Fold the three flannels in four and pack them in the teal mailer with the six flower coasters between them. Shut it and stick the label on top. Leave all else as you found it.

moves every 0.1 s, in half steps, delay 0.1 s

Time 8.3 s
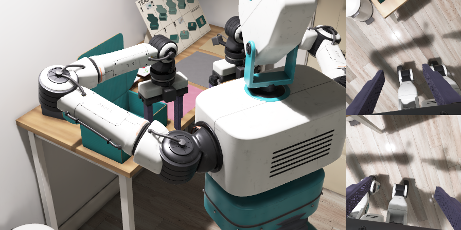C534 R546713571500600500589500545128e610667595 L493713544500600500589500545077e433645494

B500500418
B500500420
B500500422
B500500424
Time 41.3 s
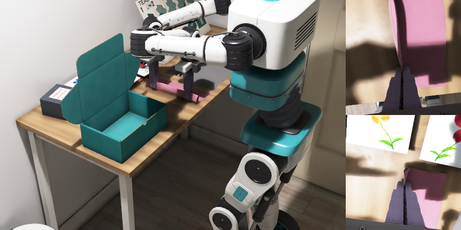C534 R480768697501600500555499584002e549688722 L513768674500600500555500583002e475677614

hold
L500500500
hold
R500500500500500500509 L498500500500500500510
R498498500
R497498497500500500528 L499500498500500500528
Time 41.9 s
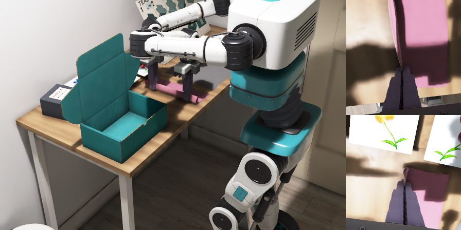C534 R479769696501600500555499584002e548688721 L513769674500600500555500583002e475677613

R497498495 L497500495
R496498493500500502540 L496500493500500500536
R496496493500500502531 L494496492
R496490493500500500514 L494490492498500500505
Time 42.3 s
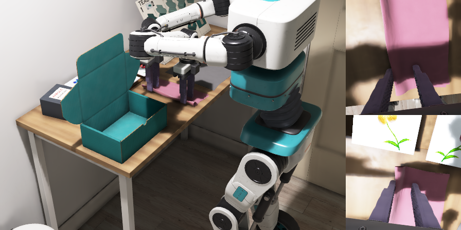C534 R478769695500600500555500584041e548688720 L512769673500600500555500584051e474677612

R497478495 L497478495
R499464498 L499466498500500500500
R500460500 L500460500
R500462500 L500462500
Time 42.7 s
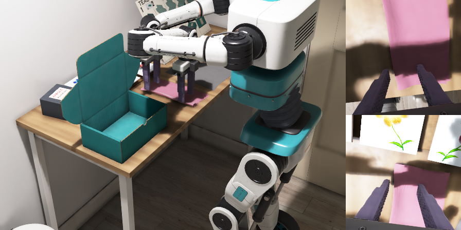C534 R477764694500600500555500584055e547686720 L511764672500600500555500584056e473675610

R500468500 L500468500
R500474500500500500503 L500474500500500500503
R500486500
L500496500
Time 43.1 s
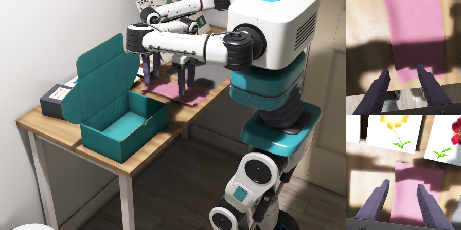C534 R478757694500600500555500584055e547682722 L511757671500600500555500583056e473671610

hold
hold
hold
hold
R506498510 L500500502500494500500
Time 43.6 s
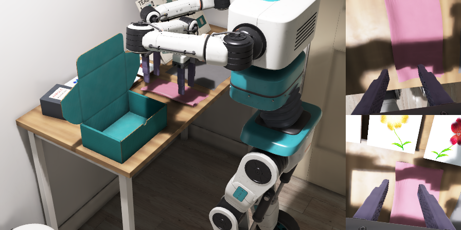C534 R477756694500600500555500584058e547682722 L511756671500600500555500584059e473670610

R512494517501500502503 L500500502500488500506
R515490524 L500500502500484500500
R516488528501500502505 L500498502500480500510
R519488533 L500498502500478500500
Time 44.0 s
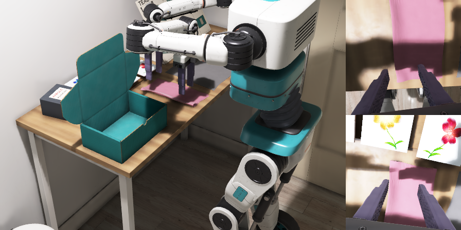C534 R480754699498600501555500584064e551681727 L511756672500600500545500589069e473671610

R522488536501500502503 L500498502500476500506
R526486539501500502500 L500498502500474500500
R525484541501500502504 L499498504500472500500
R527482543501500502500 L498500508500470500500
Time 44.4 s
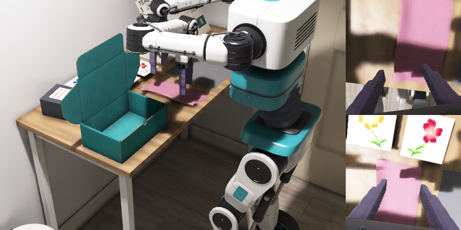C534 R485752706496600502555500584071e555680733 L511756672500600500529500596075e473671610

R528482546501500502503 L496500509500470500500
R530482548503500503500e541496534 L495500513500468500500
R530482548503500503505e540498532 L495502513500466500500e506498510
R532482548 L495502513500466500500
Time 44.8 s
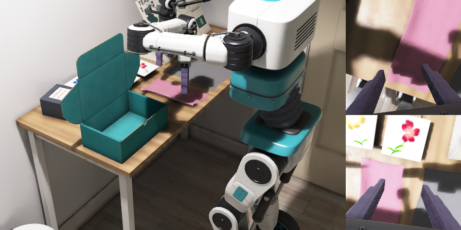C534 R491748716493600504555500584079e564678741 L510756675500600500505500600075e473672611

R532478548501500502505 L493500515500466500500
R534474547503500505500 L493500515500466500500
R535470545505500505506 L493502515500464500500
R535470543505500505500 L494502515500464500500
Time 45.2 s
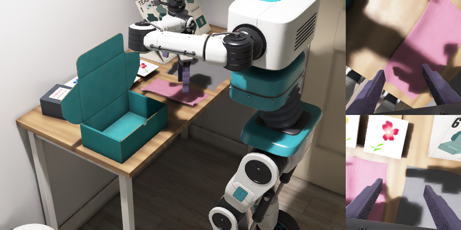C534 R499742727490599506555500584089e574676748 L509756678500600500479500598075e474672613

R535470543505500505506 L494502515500466500500
R535470543503500505500 L494502515500466500500
R534470541503500505505 L493502515500466500500
R532472540503500505500 L490504518502468500500
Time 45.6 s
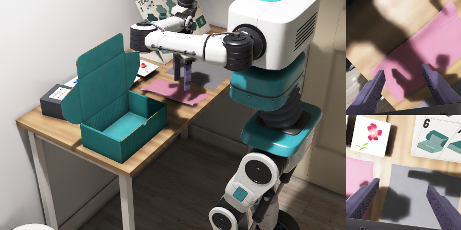C534 R506736736486599509554500584101e585673753 L507757681501600499454501589075e475673615

R532472538503500505504 L487508520502470500500
R532472532503500505500 L485512521500470502500
R531472524505502505505 L487512522500470502500
R531470515505500505500 L487510520500474500500
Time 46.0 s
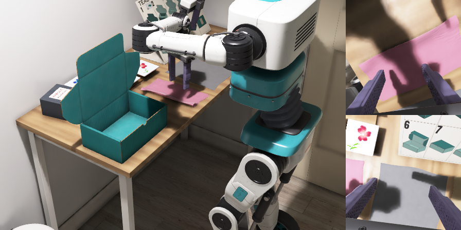C534 R514729744481597512555500584109e599670757 L504759686500600499432500573075e477675618

R531470509505500505503 L488510518500476500500
R527472506503500505500 L488508516500478500500
R523474505503500505503 L490508516502480500500
R521478505503500503500 L491506514502482500500
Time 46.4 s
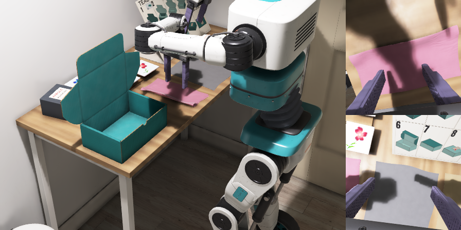C534 R519723746477596515554500584116e605669758 L502760689500600499421501562075e479676620

R518484504501500502500 L493506511500486500500
R510490502 L497504505500492500500
R502496500500500500500
hold
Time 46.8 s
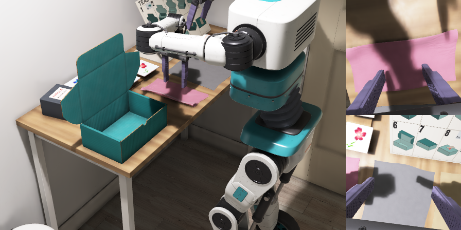C534 R523720746475596516555500584115e610667758 L501761691500600500416500555075e479677621

hold
R513498489 L500504500
R526496477499500498500 L500508500
R536492467497500495500 L500512498
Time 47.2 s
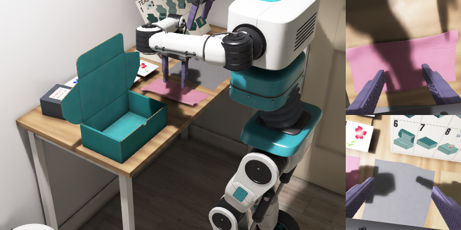C534 R524720745476596516555500584115e610667758 L501762691500600500416500555075e479677621

R542490460496500493500 L500514500
R548490454496500493500 L500516500
R552490452496502493500 L500518500
R550490454496502493500 L500518500
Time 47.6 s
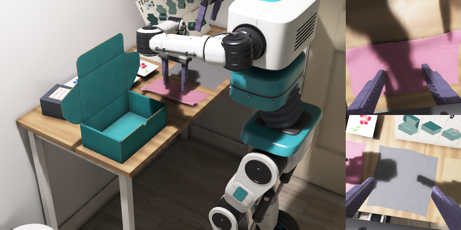C534 R534717736480597513555500584115e614666758 L501765691500600500416500555075e480679621

R545490457494500492500 L500516500
R539492466e513486497 L500514500
R531494474497500495500e507486497 L500510500
R516498483e504496501
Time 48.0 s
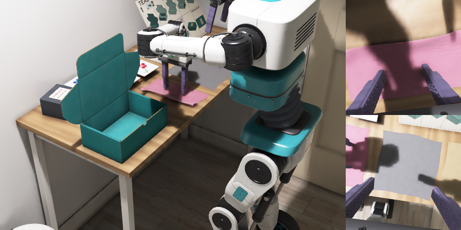C534 R543715727484598511555500583115e617665757 L501769691500600500416500555075e480681622

hold
R500500500
L500500500
hold
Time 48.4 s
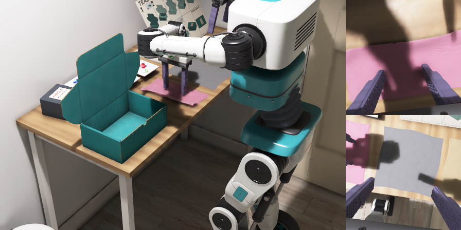C534 R545715726485598510555500583115e617664757 L501769691500600500416500555075e481681622

L500504500
L500506500
L500506500
L500506500
